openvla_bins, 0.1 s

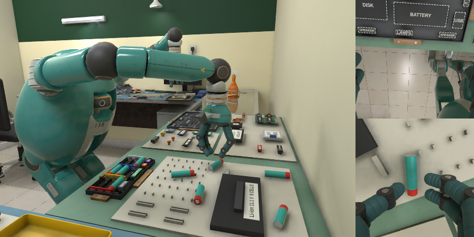R 112 99 740, 1 97 23, -79 -14 59, 24, tips 0 -21 145, 12 20 146, -12 20 147. L -10 -183 1276, 2 97 24, -29 23 -93, 126, tips 0 75 145, 12 -74 147, -12 -74 147. Base. Camera 327, -2 -97 -24

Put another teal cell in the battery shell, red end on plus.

128 132 127 128 130 129 49 128 128 128 128 128 128 128 128 128 128 128 128 128 128 128 255 128 128 128 128 128 128 128 128 128 128 128 128
